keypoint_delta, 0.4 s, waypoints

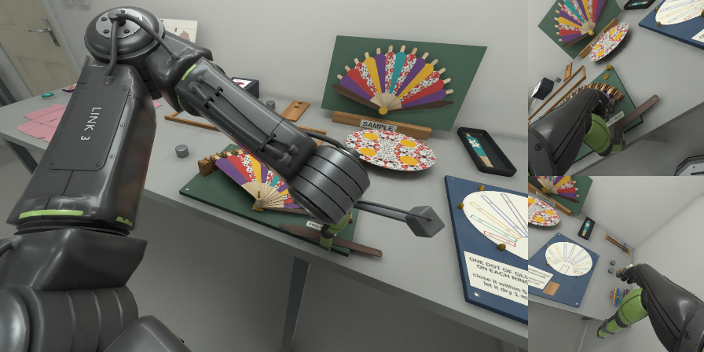R 556 90 35, 0 100 0, 58 0 82, 96, tips 15 -12 123, 21 106 124, 4 106 125, -13 107 122, -28 104 102. L 122 360 271, -1 100 0, -43 0 -90, 17, tips 17 -25 107, 17 -69 108, 6 -43 74, -10 -40 66, -21 -39 60. Base. Head 35 40. Camera 1252, 0 64 77, 100 0 0

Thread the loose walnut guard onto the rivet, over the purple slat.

R499499500 L500523502501500495501500505i500500500m500500500r500500499l500500499 B500500500
